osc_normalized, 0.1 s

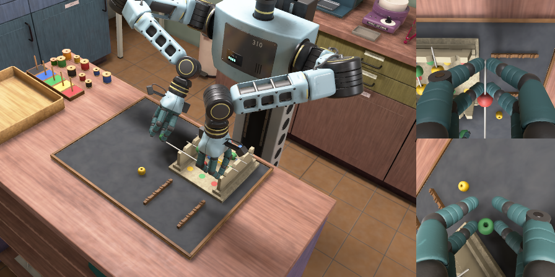R 460 -77 88, 60 -1 -80, -59 -68 -43, 15, tips 19 -16 131, 19 15 131, -19 18 132, -19 -18 132. L 515 173 143, 0 5 -100, 100 0 0, 0, tips 19 7 131, 19 -8 131, -19 -8 131, -19 7 131. Base. Camera 1174 576 949, -62 -41 -67, -61 79 8

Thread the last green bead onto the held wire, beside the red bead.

[0.053, 0.010, 0.025, 0.161, 0.034, -0.024, 0.72, 0.000, 0.000, 0.000, 0.000, 0.000, 0.000, 0.000, 0.000, 0.000, 0.000, 0.000, 0.000, 0.000, 0.000, 0.000, 0.000, 0.000, 0.000, 1.00, 0.000, 0.000, 0.000, 0.000, 0.000, 0.000, 0.000, 0.000, 0.000, 0.000, 0.000, 0.000, 0.000, 0.000, 0.000]
